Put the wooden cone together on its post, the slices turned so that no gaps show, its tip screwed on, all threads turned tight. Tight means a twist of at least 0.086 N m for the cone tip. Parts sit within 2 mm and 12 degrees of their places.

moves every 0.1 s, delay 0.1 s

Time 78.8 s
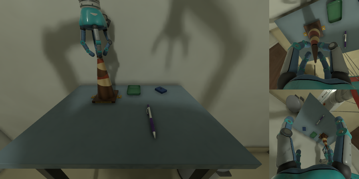C528 R536453304500600499401500513126t500427623i572500623m500572623r428500623e592413261 L468511341500600498585501552029t500521623i521500624m500479623r479500623e411442298

L500499499500443501500
L500498499500443501500
L500498499500443501500
L500499499500442501500
L500499499500442501500e508489497
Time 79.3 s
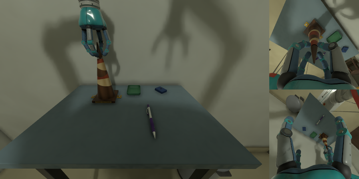C528 R536453304500600499401500513126t500427623i572500623m500572623r428500623e593413261 L468511341501600499494501600029t500521623i521500624m500479623r479500623e413436297

L500499499500443501500
L501498499500443501500
L500498499500442500500
L500498499500442500500
L500498498500445500500e511487495
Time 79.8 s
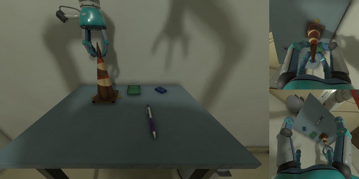C528 R536453304500600499401500513126t500427623i572500623m500572623r428500623e592413261 L468511341500600500409500541029t500521623i521500624m500479623r479500623e417431295

L500499499500455500500
L500499499500467500500
L500499499499482500500
hold
hold
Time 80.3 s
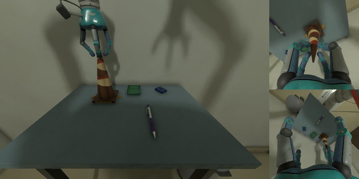C528 R536453304500600499401500513126t500427623i572500623m500572623r428500623e592413261 L468511340501600500404501471029t500521623i521500624m500479623r479500623e421426293

Lt500496500i495500500m500505500r505500500
Lt500495500i494500500m500506500
Lt500495500i494500500r506500500
Lt500495500i494500500m500506500r506500500
Lt500498500i498500499m500502499r502500499
